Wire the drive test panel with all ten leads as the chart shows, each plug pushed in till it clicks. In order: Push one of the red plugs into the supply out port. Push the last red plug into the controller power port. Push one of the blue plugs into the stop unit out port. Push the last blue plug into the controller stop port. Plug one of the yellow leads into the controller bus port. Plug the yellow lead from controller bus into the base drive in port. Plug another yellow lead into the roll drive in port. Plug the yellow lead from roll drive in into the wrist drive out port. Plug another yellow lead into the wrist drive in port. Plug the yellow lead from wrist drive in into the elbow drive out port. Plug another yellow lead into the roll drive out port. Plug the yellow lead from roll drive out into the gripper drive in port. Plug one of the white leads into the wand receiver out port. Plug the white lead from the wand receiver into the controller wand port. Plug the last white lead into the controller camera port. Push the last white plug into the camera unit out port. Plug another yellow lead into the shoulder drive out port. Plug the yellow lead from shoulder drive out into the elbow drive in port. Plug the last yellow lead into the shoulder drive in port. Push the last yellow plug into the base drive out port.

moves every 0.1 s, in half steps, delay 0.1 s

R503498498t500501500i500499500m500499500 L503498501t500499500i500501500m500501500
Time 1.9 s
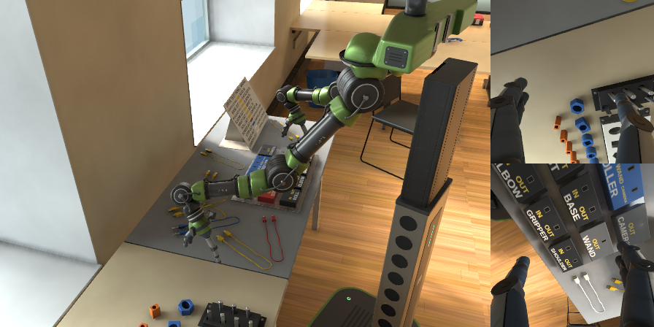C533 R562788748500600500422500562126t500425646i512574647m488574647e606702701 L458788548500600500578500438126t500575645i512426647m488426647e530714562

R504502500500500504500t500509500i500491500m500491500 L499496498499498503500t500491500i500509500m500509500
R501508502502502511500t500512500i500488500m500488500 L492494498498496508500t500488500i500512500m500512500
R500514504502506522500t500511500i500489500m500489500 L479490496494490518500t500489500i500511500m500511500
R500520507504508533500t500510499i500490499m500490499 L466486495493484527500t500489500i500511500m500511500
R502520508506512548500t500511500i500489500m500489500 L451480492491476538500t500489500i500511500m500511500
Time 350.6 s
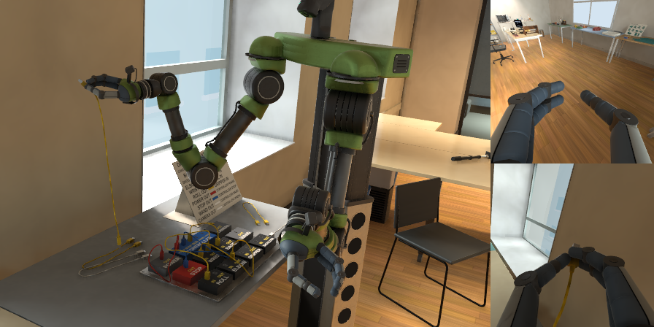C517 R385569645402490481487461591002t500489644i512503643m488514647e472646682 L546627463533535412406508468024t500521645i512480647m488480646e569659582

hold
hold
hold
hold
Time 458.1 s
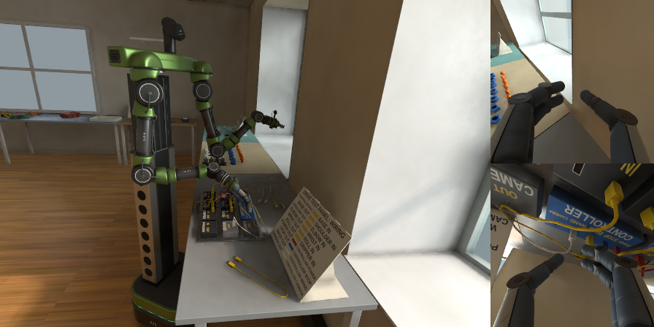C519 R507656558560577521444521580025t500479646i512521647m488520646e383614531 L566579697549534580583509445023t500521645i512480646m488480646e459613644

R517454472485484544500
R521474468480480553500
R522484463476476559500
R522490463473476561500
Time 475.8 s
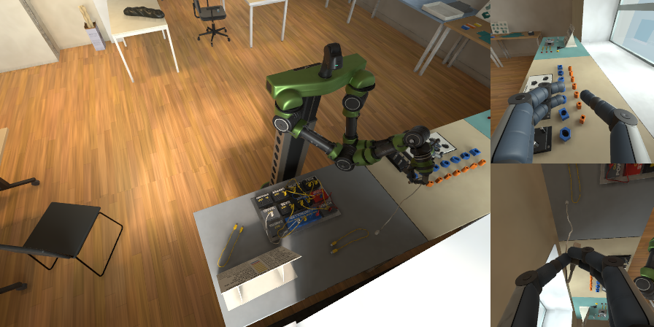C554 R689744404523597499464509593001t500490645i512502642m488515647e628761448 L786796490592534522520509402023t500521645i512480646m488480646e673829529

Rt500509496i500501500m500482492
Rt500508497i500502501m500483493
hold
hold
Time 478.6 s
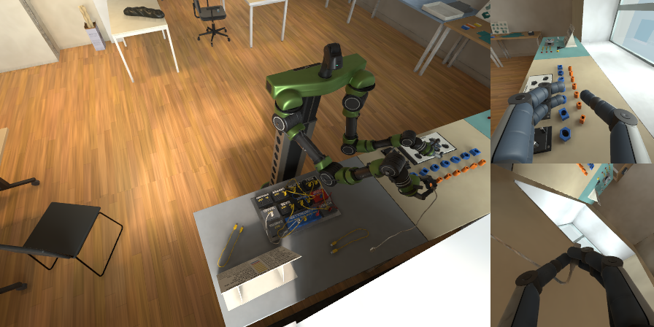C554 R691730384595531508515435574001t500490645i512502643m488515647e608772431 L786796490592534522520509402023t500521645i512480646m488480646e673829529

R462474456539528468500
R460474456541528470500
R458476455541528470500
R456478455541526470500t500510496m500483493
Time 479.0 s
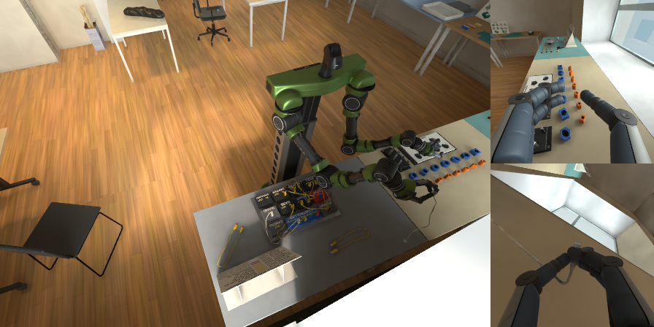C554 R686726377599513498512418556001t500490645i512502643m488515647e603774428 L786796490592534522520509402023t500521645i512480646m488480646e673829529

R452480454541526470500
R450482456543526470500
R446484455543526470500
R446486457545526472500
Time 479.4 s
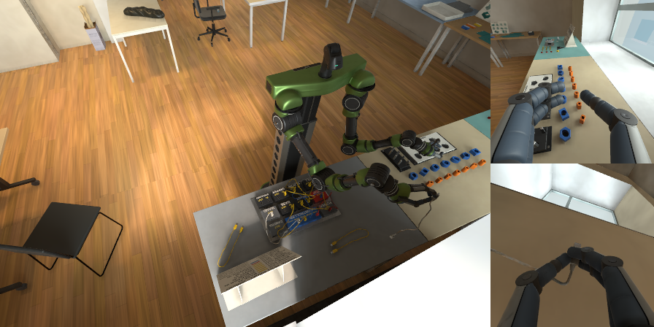C554 R679722369599499484505406535001t500490645i512502643m488515647e598777426 L786796490592534522520509402023t500521645i512480646m488480646e673829529

R444488455545524472500
R442490457545524472500
R440494457545524472500
R439496460545522472500
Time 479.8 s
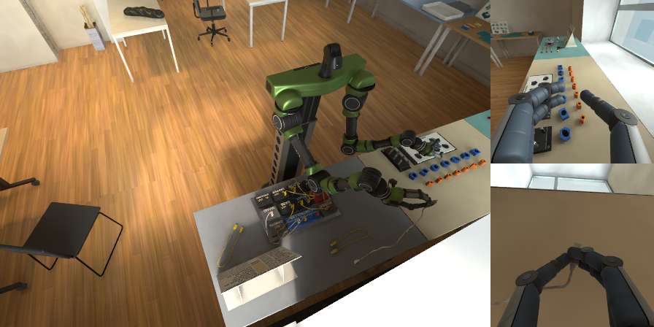C554 R671720361595490470493401511001t500490645i512502643m488515647e593779424 L786796490592534522520509402023t500521645i512480646m488480646e673829529

R437498460547522473500
R437502462546522475500
R435504464546522475500
R436508466546522475500
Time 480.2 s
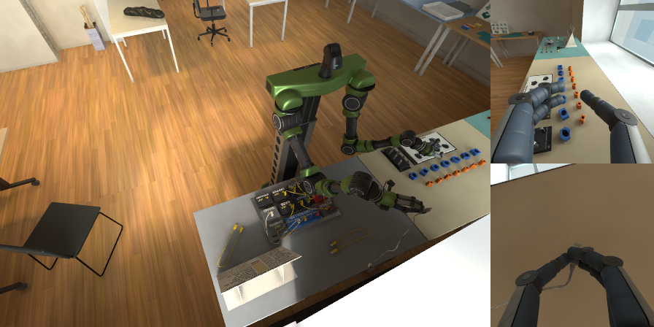C554 R662720354588486455479403488001t500490645i512502643m488515647e587781422 L786796490592534522520509402023t500521645i512480646m488480646e673829529

R436510468546520475500
R437512472546518475500
R435514474548518477500
R435516476548518477500
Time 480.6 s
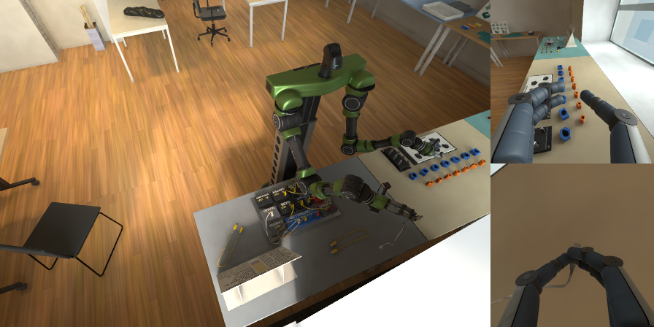C554 R652722348580488442464413467001t500490645i512502643m488515647e582784421 L786796490592534522520509402023t500521645i512480646m488480646e673829529

R435518478550518477500
R436520482550518477500
R436522484550516477500
R437524488550516477500
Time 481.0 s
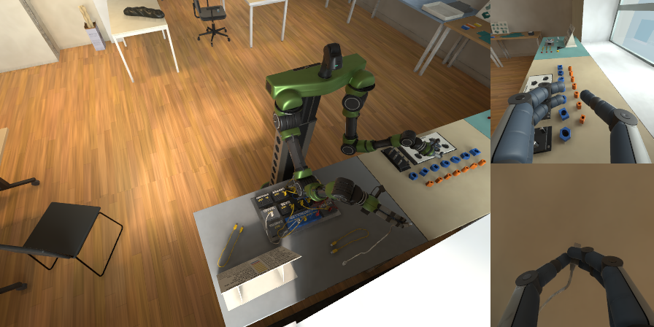C554 R642725344573495432449429450001t500490645i512502643m488515647e577786421 L786796490592534522520509402023t500521645i512480646m488480646e673829529

R447520492541512482500
R466514497
hold
hold
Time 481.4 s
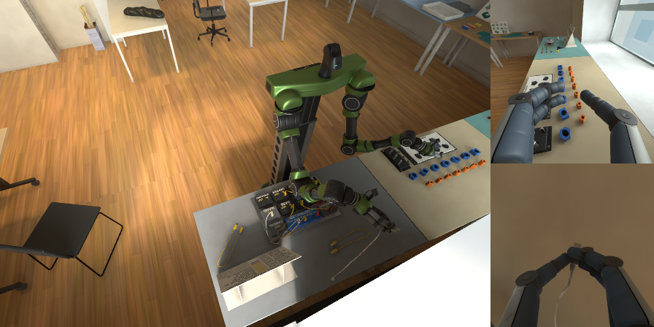C554 R634729342568505427439448440001t500490645i512502643m488515647e572787420 L786795490592534522520509402023t500521645i512480646m488480646e673829529

hold
hold
R482506501515504492500
R464516501530508486500
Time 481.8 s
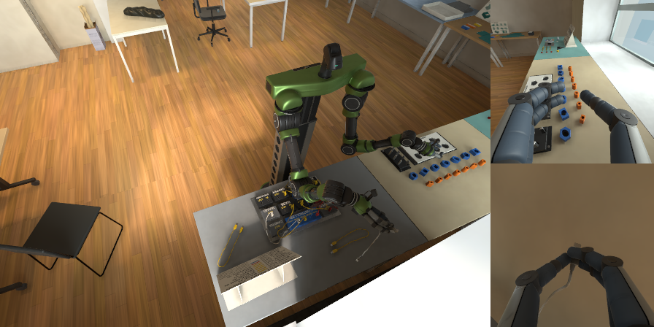C554 R633729342568506427439449439001t500490645i512502643m488515647e572788420 L786796490592534522520510402023t500521645i512480646m488480646e673829529

R447524500545512483500
R443528503549512481500
R442528507552512479500
R444530510551510481500
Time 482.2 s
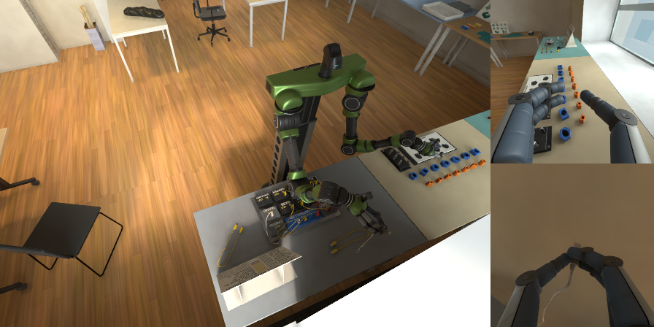C554 R627733342565515425432467434001t500490645i512502643m488515647e568789421 L786795490592534522520509402023t500521645i512480646m488480646e673829529

R447536516551510483500
R448544521551510485500
R453558529548514493500
R454572538546516501500
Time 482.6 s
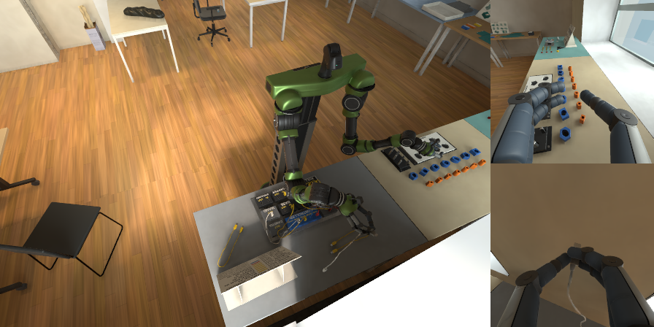C554 R619739344563529428426492433001t500490645i512502643m488515647e563791421 L786795490592534522520510402023t500521645i512480646m488480646e673829529

R454592548543518513500
R453606554542520518500
R449614557541524522500t500510495m500484494
R445616556541526520500t500513493i500498499m500482492
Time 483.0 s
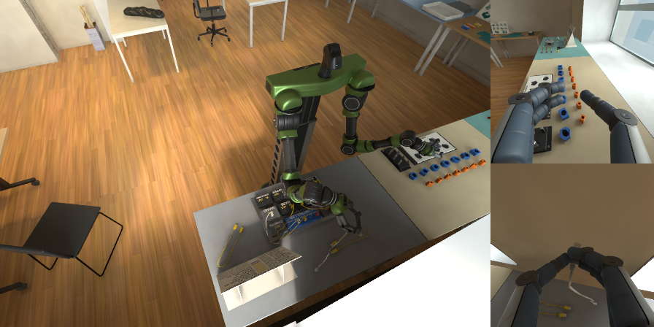C554 R611752350555548432420505440001t500490645i512502643m488515647e560797426 L786795490592534522520510402023t500521645i512480646m488480646e673829529

R442614550542526516500t500516492i500496498m500479491
R439612543545526511500t500517491i500494497m500477490
R438608533546526503500t500519490i500493496m500475488 L498498502
R437606527549526497500t500516492i500496498m500476489
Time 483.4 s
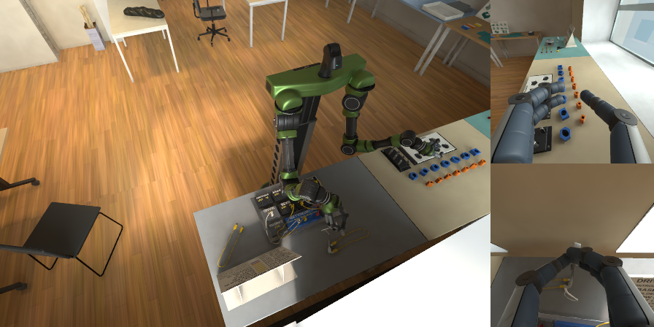C554 R603771358540568438412510453000t500491644i512500642m488515647e559806433 L786796490592534522520509402023t500521645i512480646m488480646e673829529

R437604527550526493500t500510496i500501501m500480492
R437602529550526491500t500508497i500503502m500482493
R441600531548526489500
R442596536548526489500
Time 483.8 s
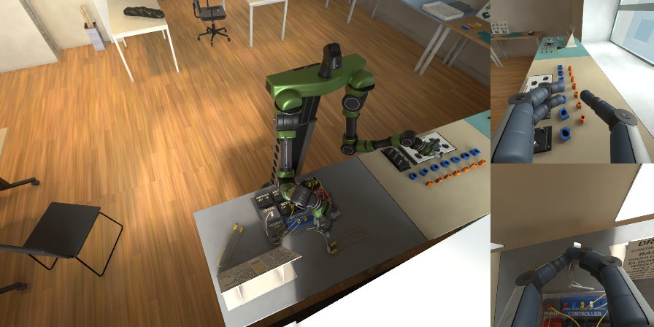C554 R593788362534581453407522470000t500491644i512500642m488515647e554812440 L786795490592534522520510402023t500521645i512480646m488480646e673829529

R445592540548528489500
R447592545550528489500
R448588547550528489500
R452584549548528487500
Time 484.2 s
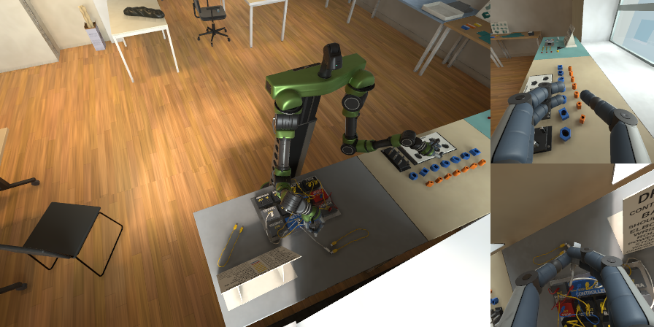C554 R584803369534589471406533491001t500490644i512501643m488515647e550817448 L786795490592534522520509402023t500521645i512480646m488480646e673829529

R455580554548528487500t500512495i500499499m500480492
R457580556548528487500t500514493i500497498m500478490
R460578561549528485500t500513494i500498499m500479491
R462574561549528485500t500508497i500502501m500482493
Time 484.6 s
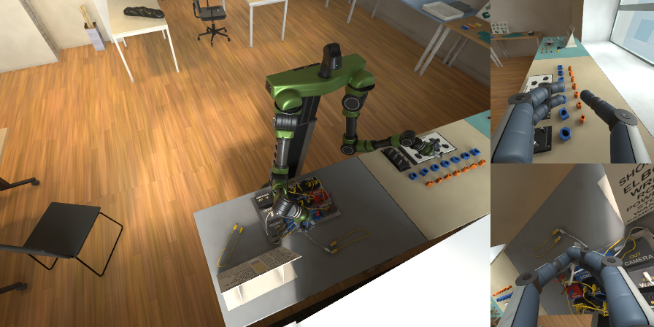C554 R577817377537592490409538515000t500491644i512500642m488515647e547822456 L786795490592534522520510402023t500521645i512480646m488480646e673829529

R466568564549528485500
R470564564549528485500
R472560565549528485500t500509496
R476558565547528483500
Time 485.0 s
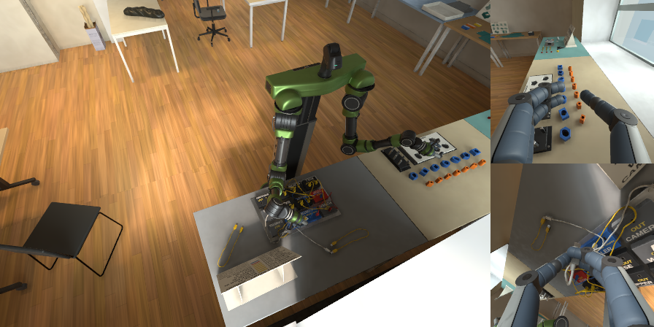C554 R571828387545589508416538539001t500490645i512502643m488515647e545825465 L786795490592534522520509402023t500521645i512480646m488480646e673829529

R478556565547526483500
R482556564545526483500
R486560554539522484500
R489568543532518487500t500512494i500498499m500480491
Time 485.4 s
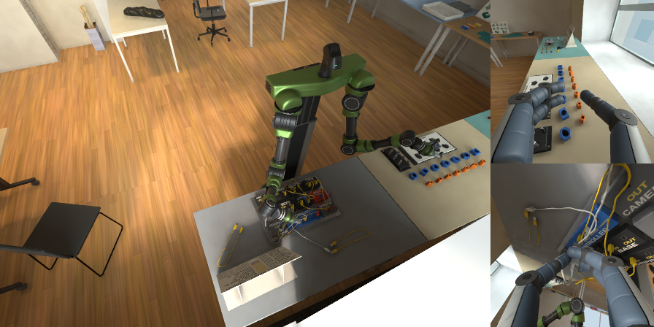C554 R568837397555581522427533560001t500490645i512502643m488515647e545828473 L786795490592534522520509402023t500521645i512480646m488480646e673829529

R492584529522512491500t500515493i500496498m500478490
R495594517515508494500t500516492i500495498m500477489
R496598512t500510496i500501500m500481492
R499592508t500508497i500502501m500482492
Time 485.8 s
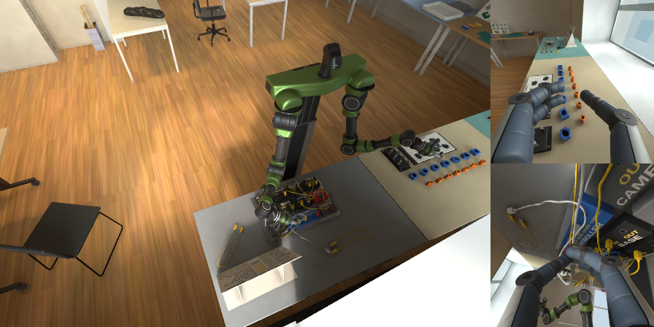C554 R567849403562573529435528570000t500491644i512500642m488515647e546830480 L786795490592534522520509402023t500521645i512480646m488480646e673829529

R499576508t500510496i500501501m500481492
R501556506t500509496i500501500m500482492
R499532506t500511495m500486495
R499516504
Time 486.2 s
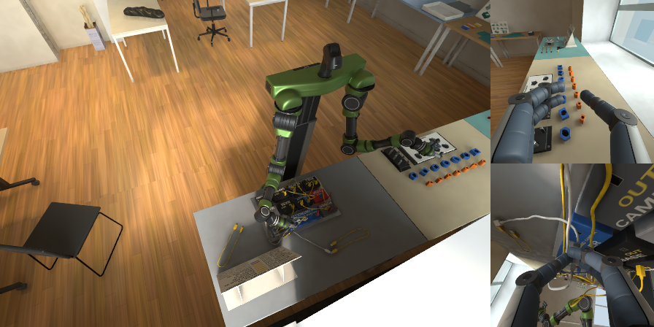C554 R567862404563572530435527572001t500490645i512501643m488515647e546830482 L786795490592534522520510402023t500521645i512480646m488480646e673829529

hold
hold
hold
hold
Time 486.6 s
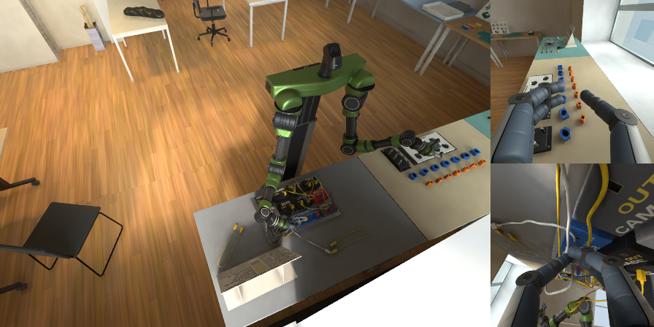C554 R567864404563572530435527571001t500491644i512502642m488516648e547830482 L786795490592534522520510402023t500521645i512480646m488480646e673829529

hold
R500498502
R502498502
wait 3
R499500506504498501500
R499502508510498501500
R499508508512496502500
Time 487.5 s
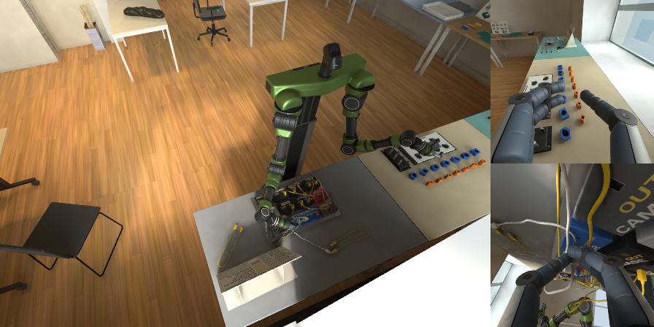C554 R567864404562572530435526571001t500491644i512502642m488516648e547830482 L786795490592534522520510402023t500521645i512480646m488480646e673829529

R499514506510498500500
R503516496506498499500
R506512485
R510506475
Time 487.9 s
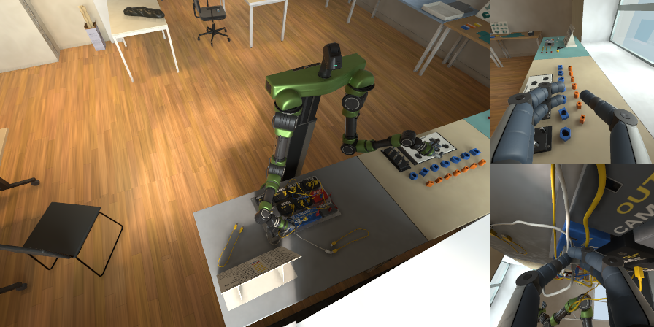C554 R567866405562570535434522572001t500491644i512502642m488516648e546830481 L786795490592534522520510402023t500521645i512480646m488480646e673829529

R512502472
R510500475
R506498485
R499496504
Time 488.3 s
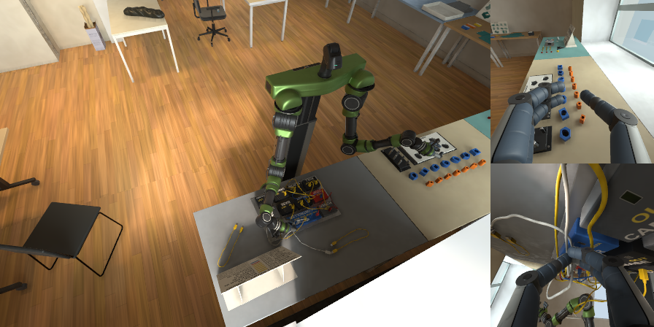C554 R569867401562570535434522572001t500491644i512502642m488516648e546829477 L786795490592534522520510402023t500521645i512480646m488480646e673829529

R493492517
R490490523
R491490519t500513494i500498500m500483494
R494492511t500516492i500496498m500480492
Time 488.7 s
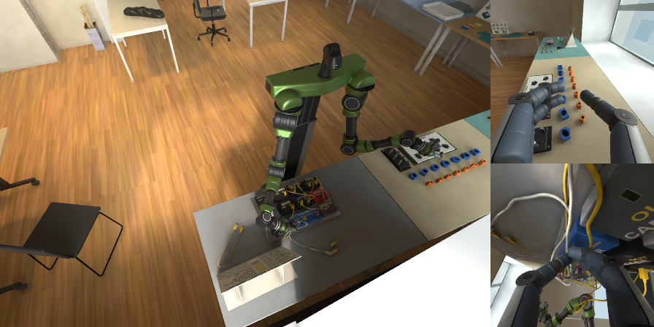C554 R569866402562570535434522572001t500491644i512502642m488516648e546829478 L786795490592534522520510402023t500521645i512480646m488480646e673829529

R497494506t500517491i500495498
Rm500479491
Rt500510495i500500501m500483493
Rt500508496i500501501m500484494
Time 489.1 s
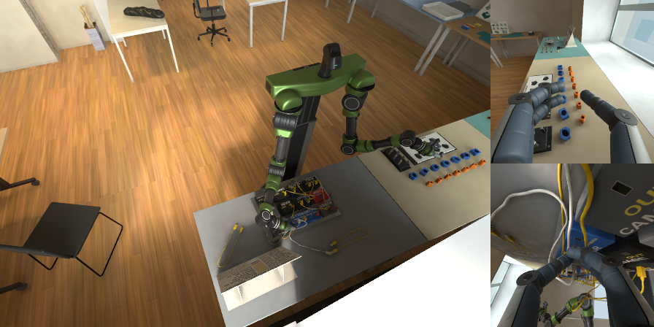C554 R568865403562570535434522572000t500493643i512501642m488517648e546829479 L786795490592534522520510402023t500521645i512480646m488480646e673829529

Rt500510495m500482493
Rt500514493i500497498m500479491
R496502499504498501500t500515492i500496498m500478491
R494504497506498501500
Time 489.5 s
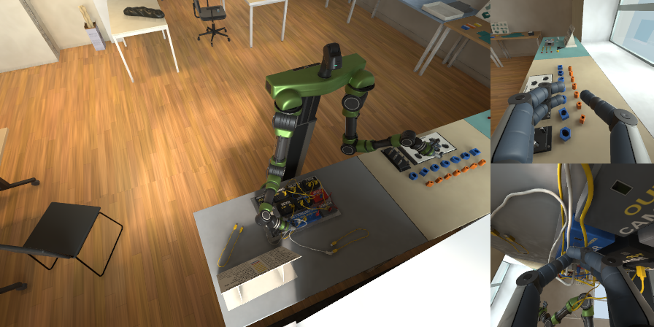C554 R568865403562570535434522572000t500493643i512501642m488517648e546829479 L786795490592534522520509402023t500521645i512480646m488480646e673829529

R493506495508496499500
R493508495508496499500
R496508497
R502506502
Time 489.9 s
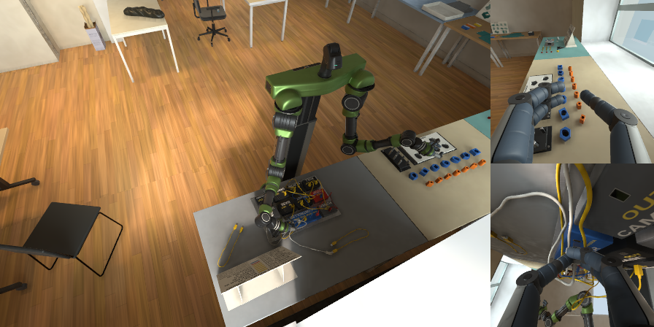C554 R567866402561569539433519572000t500493643i512500642m488517648e545829476 L786795490592534522520510402023t500521645i512480646m488480646e673829529

R505504507502500500500
R507504509
R507504509
R507504507
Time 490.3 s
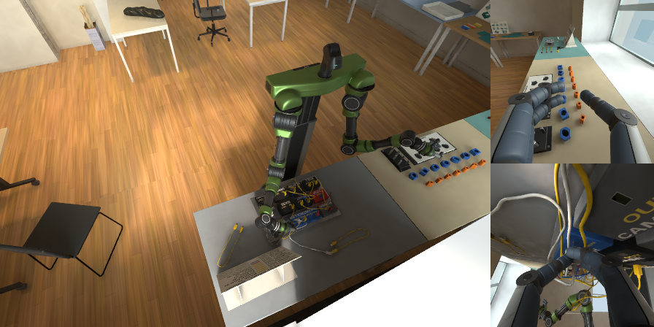C554 R568867403561568540433518572000t500493643i512500642m488517648e545829476 L786795490592534522520509402023t500521645i512480646m488480646e673829529

R503504505t500513494i500498499m500480492
R502506502m500479492
R500506502t500516491i500496498m500477490
R500506502t500519490i500494497m500475489
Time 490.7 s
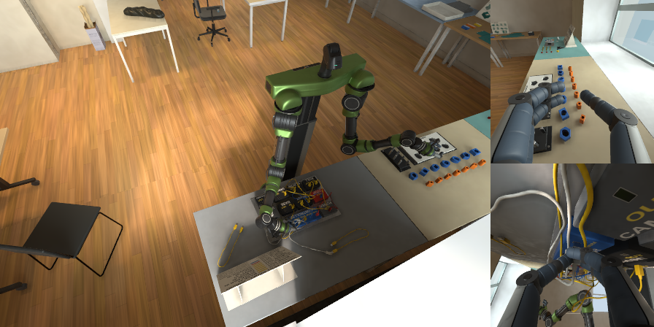C554 R568867403561568540433518572000t500493643i512500642m488517648e545829476 L786795490592534522520509402023t500521645i512480646m488480646e673829529

Rt500521488i500492496m500473488
Rt500522487i500491495m500472487
hold
Ri500492496
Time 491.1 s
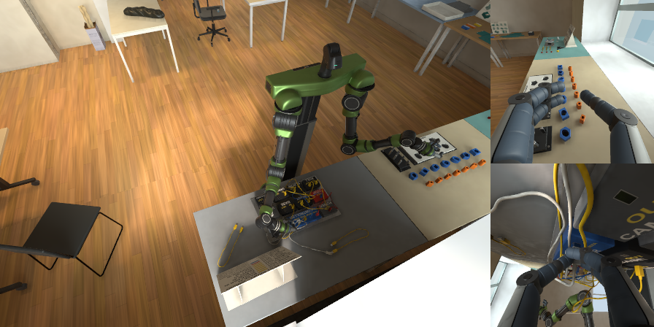C554 R568868403561568540433518572000t500494643i512499641m488517648e545829476 L786795490592534522520509402023t500521645i512480646m488480646e673829529

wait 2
R500508502500498500500
R502514502500496500500
R502520502500494500500
R502520502500494500500
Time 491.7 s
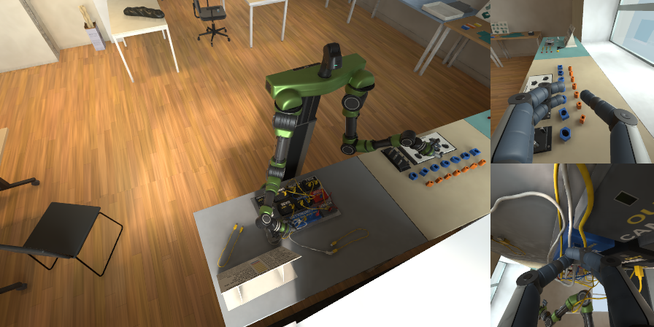C554 R568868403561568541432518571000t500494642i512499641m488517648e545829475 L786795490592534522520509402023t500521645i512480646m488480646e673829529

R503522505500494500500
R503522505
hold
hold
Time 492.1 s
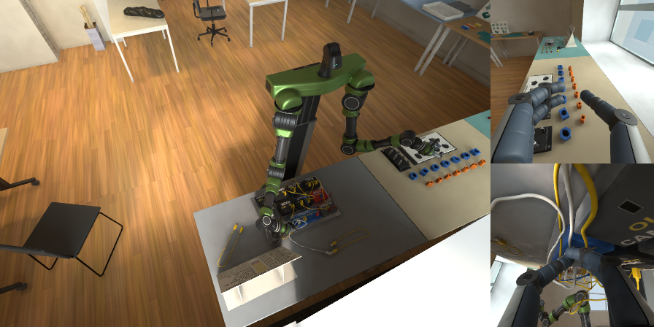C554 R569870403560568543430518569000t500494642i512499641m488517648e545828474 L786796490592534522520509402023t500521645i512480646m488480646e673829529

R499508504
R499510504
R499512504
hold
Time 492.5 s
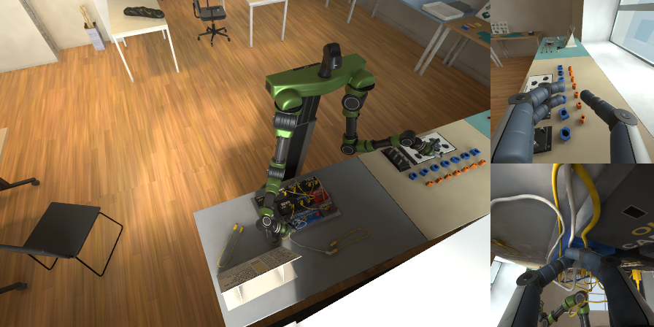C554 R569870403560568543430518569000t500494642i512498641m488517648e545828474 L786795490592534522520509402023t500521645i512480646m488480646e673829529

hold
hold
R500500500
R500498502t500520489i500493497m500473488
Rt500513493i500498499m500477490
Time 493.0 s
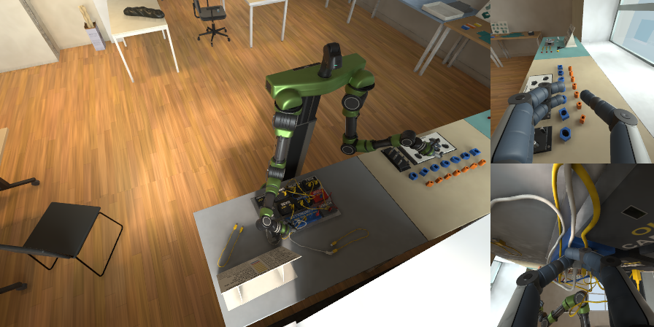C554 R569870403560568543430518569000t500494642i512498641m488518648e545828474 L786796490592534522520509402023t500521645i512480646m488480646e673829529

Rt500501500i500508504m500488496
Rt500491503i500515505m500496498
Rt500490503i500516506
Rt500491503i500518506
